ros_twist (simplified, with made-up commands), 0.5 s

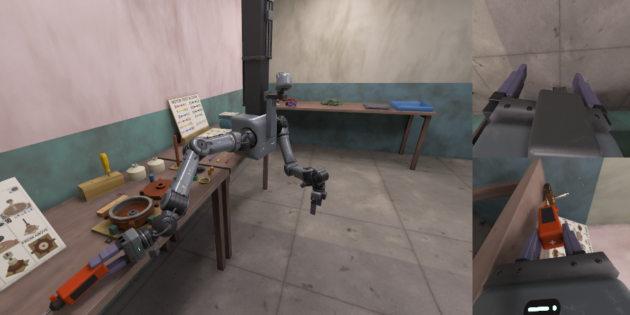R 151 -1079 862, -15 -98 -13, 3 -13 99, 43. L 458 -74 603, 0 0 -100, 0 -100 0, 94. Base. Camera 742 -1200 1374, -56 74 -38, 80 60 -3

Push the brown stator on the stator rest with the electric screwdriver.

right_twist: {linear: {x: -0.002, y: -0.044, z: -0.011}, angular: {x: 0.06, y: -0.01, z: 0.01}}
right_gripper: {position: 0.034}
left_twist: {linear: {x: 0.000, y: 0.000, z: 0.000}, angular: {x: 0.00, y: 0.00, z: 0.00}}
left_gripper: {position: 0.094}
cmd_vel: {linear: {x: 0.000, y: 0.000}, angular: {z: 0.000}}
